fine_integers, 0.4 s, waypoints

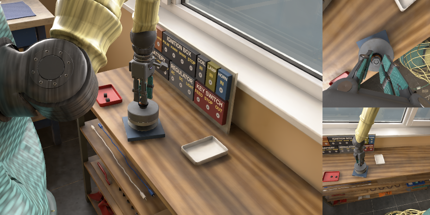R 652 -358 150, 0 0 -100, -90 44 0, 29. Base. Camera -564 -397 898, 84 -2 -55, -1 -100 2
65157,-35760,14981,16649,-26627,-37,2900,0,0,0

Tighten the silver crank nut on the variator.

65139,-35819,14994,26457,-16903,-42,2901,0,1,-1
